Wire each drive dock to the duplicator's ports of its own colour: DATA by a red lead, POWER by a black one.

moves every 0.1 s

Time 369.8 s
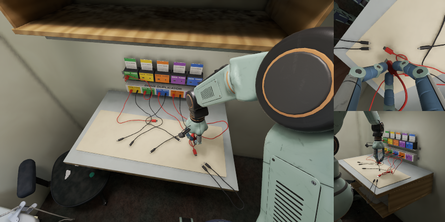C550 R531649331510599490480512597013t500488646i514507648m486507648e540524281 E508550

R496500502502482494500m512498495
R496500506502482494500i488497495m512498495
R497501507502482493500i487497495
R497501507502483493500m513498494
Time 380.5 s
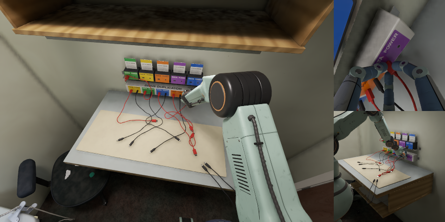C550 R533660415512567573492574433011t500487646i513506647m488506646e538556310 E508550

Ri510505498m490505498
Ri510505498m490505498
Ri513505499m488505498
Ri503502501m496503501
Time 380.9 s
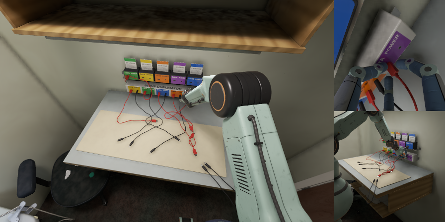C550 R533660415512567573492574434026t500488646i523512645m478511644e538556310 E508550

Ri498499502m501500502
Ri495498501m504499502
hold
hold
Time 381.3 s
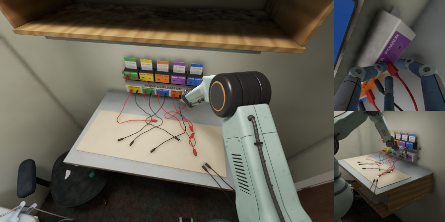C550 R533660415512567574492574434024t500487646i521511646m479511646e538556310 E508550

Ri499500500
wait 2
R499498496t500491500i498500500m502499500
R498495492
R497490485
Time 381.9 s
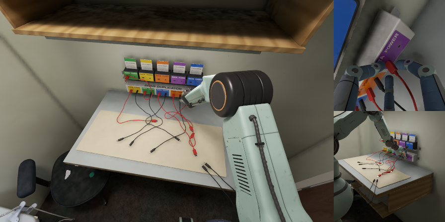C550 R533659414512567574492574434026t500481646i519511646m481511646e538554309 E508550

R496487478
R495485470
R494487462
R493489456
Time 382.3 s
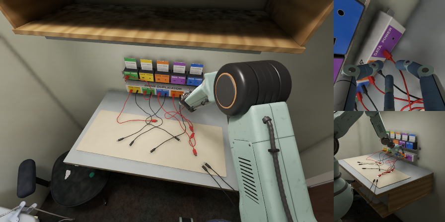C550 R531653401512567574492575434027t500478646i519511646m482510646e537544302 E508550

R492493456
R495497472
hold
R500501500
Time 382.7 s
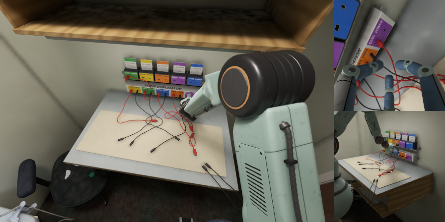C550 R528651389512566574492575434027t500478646i519511646m482510646e535538296 E508550

hold
R500500499500501500500
R500501497500508502500
R500502495500515503500
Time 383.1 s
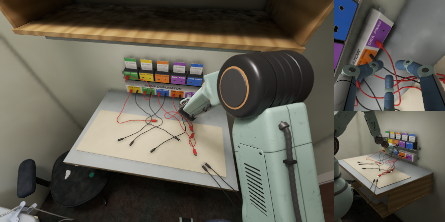C550 R529651389514567573488574434027t500478646i519511646m482510646e534538296 E508550

R500502494500518503500
R500502494500519503500
R500502493499519503500
R500502493499519503500
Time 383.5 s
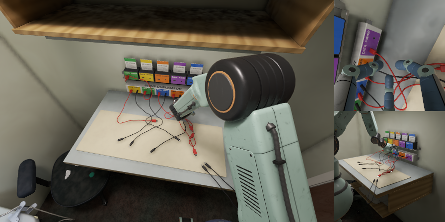C550 R529652386531568567467573440027t500478646i519511646m482510646e529540296 E508550

R500503494500519503500
R500503494500519504500
R500502494500519504500
R501502494500519503500
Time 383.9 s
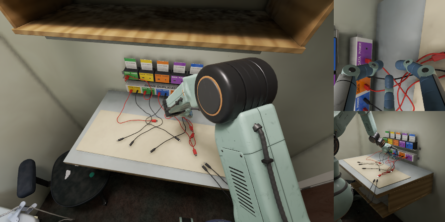C550 R530653383544570556447571453027t500478646i519511646m482510646e525542297 E508550

R501502494499519503500
R500502494499519503500
R500502494500519503500
R501502495500519503500
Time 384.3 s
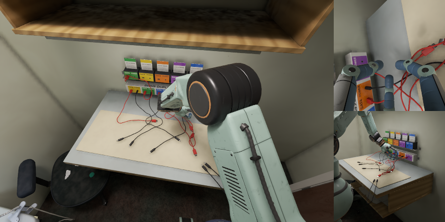C550 R530654379555573541433568469027t500478646i519511646m482510646e522546299 E508550

R502502495500519504500
R501502494500519504500
R501502494500518503500
R501502494500519503500
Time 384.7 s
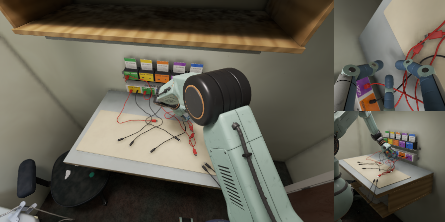C550 R530655376560576525423564490027t500478646i519511646m482510646e521550302 E508550

R502502495500519503500
R502502495499519504500
R502502495499519504500
R501503494500519503500
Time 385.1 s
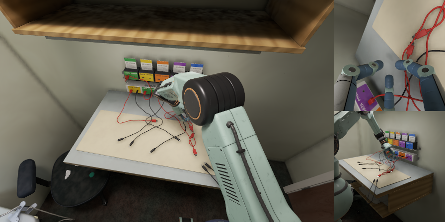C550 R531656374560579509420560509027t500478646i519511646m482510646e521555305 E508550

R501503494500518503500
R502503494500518504500
R502503495500519504500
R502503495500519503500
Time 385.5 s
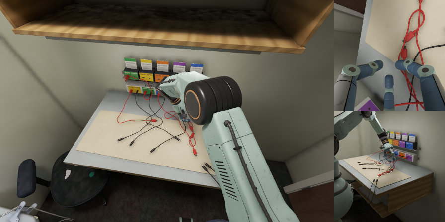C550 R531657371556583490424555534027t500478646i519511646m482510646e523559308 E508550

R502504495499519503500
R502504495499519504500
R501505495500519504500
R501506496500519503500
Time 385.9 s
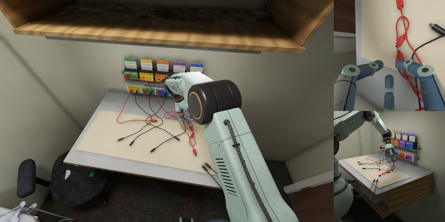C550 R532659368546585475434552554027t500478646i519511646m482510646e526564311 E508550

R501507497500519503500
R501507498500519504500
R501507500500519504500
R501507501499518504500
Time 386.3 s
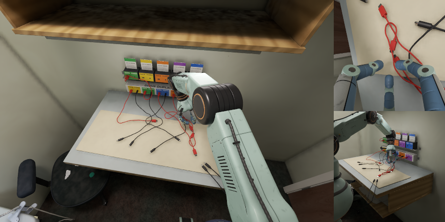C550 R531662367533587464450549571027t500478646i519511646m482510646e530569314 E508550

R500507502500519504500
R499507504500518503500
R498510507500514502500
R497513509500509502500
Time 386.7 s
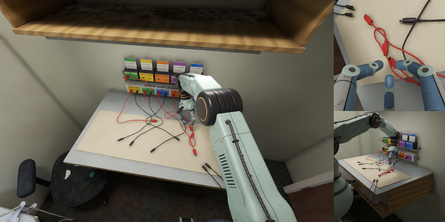C550 R530666369519588457467547582027t500478646i519511646m482510646e534577317 E508550

R498509507
hold
R500500500
hold
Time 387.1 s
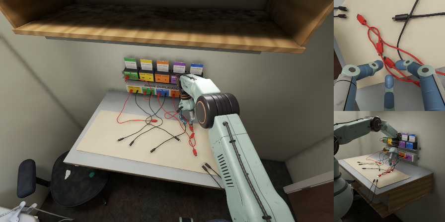C550 R530668370516588456470547583027t500478646i519511646m482510646e535581319 E508550

R501501500t500505500i497498500m503499500
R505502502500497500500
R510504504500494500500t500505500i497498500m503498500
R512507505t500503500i496498500m503498500
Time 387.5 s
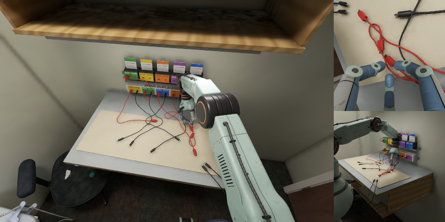C550 R532669371518588457466547581020t500483646i516509646m484509646e535582319 E508550

R512510505500498500500t500501500i499499500m501499500
R508510503t500506497i492495496m508496496
R503509502t500501500i498499500m502499500
R500509500t500506498i493496497m507496497
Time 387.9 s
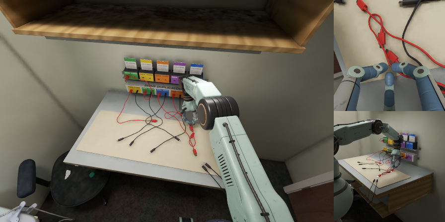C550 R536673373519588457464547581009t500488645i511506645m489506644e537586320 E508550

R500508500t500511495i487492492m513493493
R500506500t500501500i498499500m501499500
R500505500t500494503i506504504m494504504
R500503500i507505505m493505505
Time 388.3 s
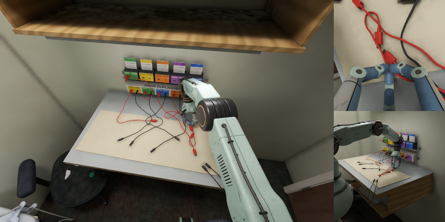C550 R536676372519588457465547581005t500489645i509505645m491505645e537588320 E508550

Ri505503503m495503503
Ri502501500m499501500
Ri500500499
Rt500491500i492495498m508495498
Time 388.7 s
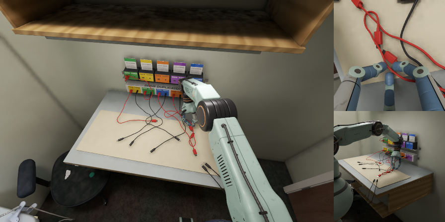C550 R536676372519588457465547581013t500486647i513508647m487508647e537588320 E508550

Ri481489487m519489487
Ri483490488m517490488
Rm514493489
Ri485496489m515496489
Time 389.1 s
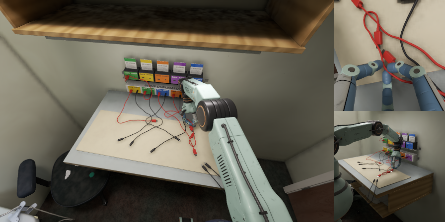C550 R536676372519588457465547581009t500478647i508499642m492499642e537588320 E508550

hold
hold
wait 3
R500498500
R500495500
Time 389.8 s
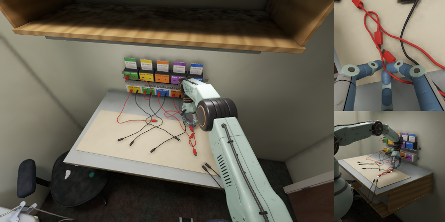C550 R536675372519588457465547581009t500478646i507498641m493497641e537588320 E508550

R498492499
R495491498
R490493496
R486496494
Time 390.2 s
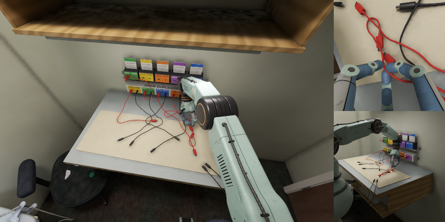C550 R533672371519588457465547581010t500478646i507497641m493497641e535584319 E508550

R483499492
R482502491
R483505491
R486508493
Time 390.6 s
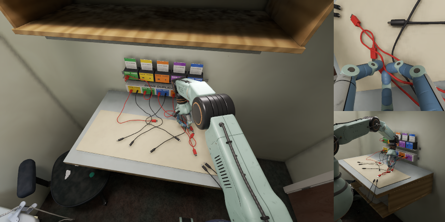C550 R525674368519588457465547581010t500478646i508497641m493497641e532581318 E508550

R490508496
R495507498
R498504499
hold
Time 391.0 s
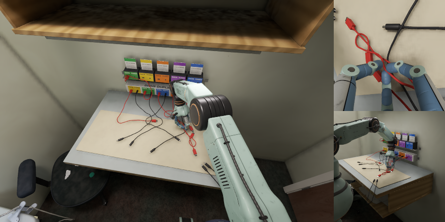C550 R523676367519588457465547581010t500478646i508497641m493497641e530583318 E508550

hold
R497501499t500501500i506511504m494511504
R494502498i514517507m485518507
R493502498i516518507m484518507
R494501498i510508503m491508503
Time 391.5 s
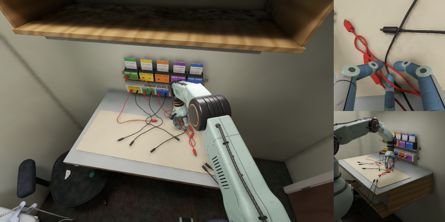C550 R521677366519588457465547581028t500478646i518512647m482513647e529583318 E508550

R495501498i501499500m499499500
R496500498m502496499
Ri497497499
R499498500
